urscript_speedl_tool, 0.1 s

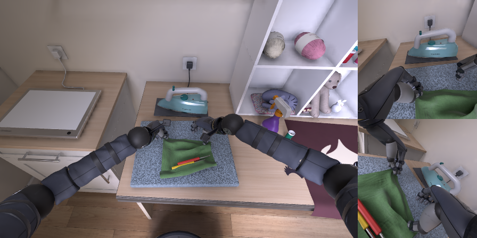R 93 638 430, -9 100 0, -56 -5 83, 58, tips 15 11 124, 21 83 126, 4 83 125, -13 84 122, -27 86 109. L -60 640 435, 45 89 9, 26 -3 -96, 0, tips 15 -41 125, 23 -52 126, 4 -48 125, -13 -47 122, -28 -49 109. Base. Head 0 50. Camera 1448, 0 77 64, 100 0 0

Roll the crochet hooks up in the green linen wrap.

speedl(in_tool([0.006, 0.011, 0.010, -0.04, 0.01, -0.57]), a=5) # right
rq_move(78) # right
set_thumb([0.000, -0.015, 0.000]) # right
set_index([0.000, 0.015, 0.000]) # right
set_middle([0.000, 0.016, 0.000]) # right
set_ring([0.000, 0.016, 0.000]) # right
set_little([0.000, 0.000, 0.000]) # right
speedl(in_tool([-0.001, -0.004, 0.011, 0.01, -0.02, 0.00]), a=5) # left
rq_move(255) # left
set_thumb([0.000, 0.000, 0.000]) # left
set_index([0.000, 0.000, 0.000]) # left
set_middle([0.000, 0.000, 0.000]) # left
set_ring([0.000, 0.000, 0.000]) # left
set_little([0.000, 0.000, 0.000]) # left
set_base([0.000, 0.000, 0.00])
set_head([0.00, 0.00])
